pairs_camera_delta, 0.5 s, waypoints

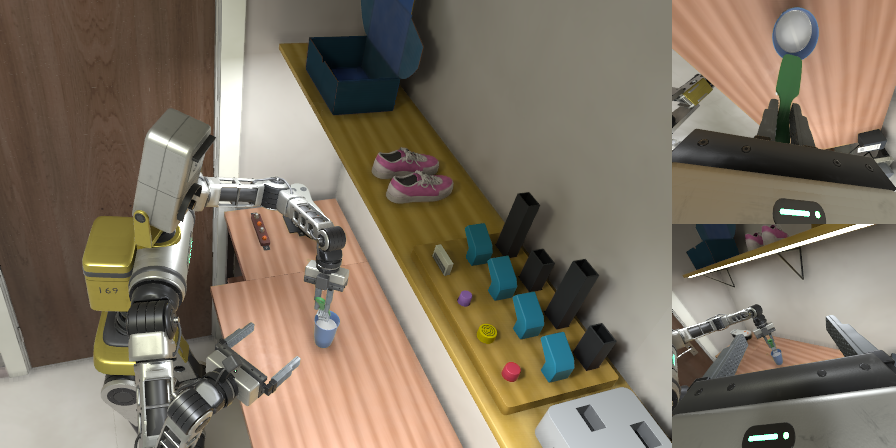R -127 239 1239, 60 -41 69, 78 48 -40, 110. L -38 226 1746, -13 90 42, 95 24 -22, 17. Base. Camera 2315, 14 -74 -66

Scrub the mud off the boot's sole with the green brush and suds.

R: position x=+0 y=+0 z=+0 | L: position x=+28 y=-25 z=+34 rotation rx=-11.2 ry=-14.0 rz=-0.1 grip=-17 | base forward=+0 left=+0 turn_left=+0.0
